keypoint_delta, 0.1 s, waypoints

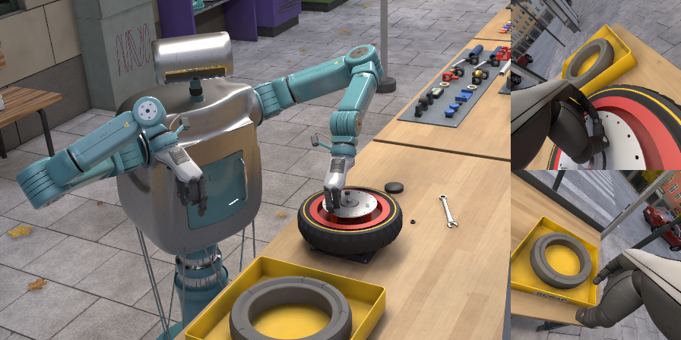R -197 748 1375, 0 100 0, 62 0 -79, 32, tips 16 15 124, 15 79 126, 6 44 74. L 133 903 1583, 1 100 0, 29 0 96, 2, tips 18 -34 106, 19 -58 108, 7 -44 64. Base. Camera 1020, -3 44 90, 100 8 0

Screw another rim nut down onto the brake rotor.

R500500500503501496498501503t500500500m500500498 L500500500502500492494500506t500497499i500503499m500500500 B500500500
